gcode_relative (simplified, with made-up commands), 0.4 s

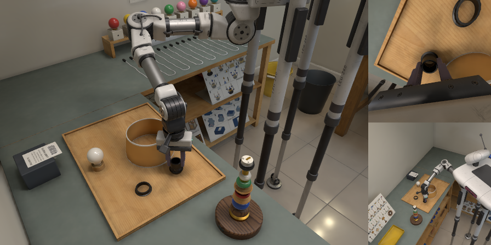R 529 326 55, 0 1 -100, 97 -22 0, 36. Base. Camera 580 1016 762, -10 -78 -61, -99 14 -3

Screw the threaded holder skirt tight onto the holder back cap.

G91 G1 X-31.4 Y39.7 Z71.5 A-0.4 B0.0 C-0.1 S25.8
